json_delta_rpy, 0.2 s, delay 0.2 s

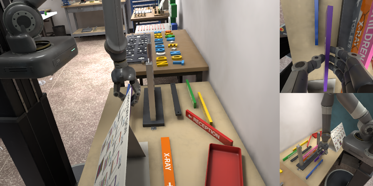R 360 160 96, 10 1 -99, 99 13 10, 6, tips 0 -15 174, 30 14 178, 0 14 177, -30 14 178. Base. Camera 610 -715 623, -19 86 -48, 98 17 -9

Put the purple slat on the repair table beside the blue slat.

{"arm": {"position": {"x": -0.4, "y": 0.0, "z": -19.1}, "grip": 0.00, "thumb": {"thumb_x": 0.0, "thumb_y": -3.5, "thumb_z": 2.0}, "index": {"index_x": 0.0, "index_y": 1.5, "index_z": 0.3}, "middle": {"middle_x": 0.0, "middle_y": 1.7, "middle_z": 1.1}, "ring": {"ring_x": 0.0, "ring_y": 1.9, "ring_z": 0.5}}}
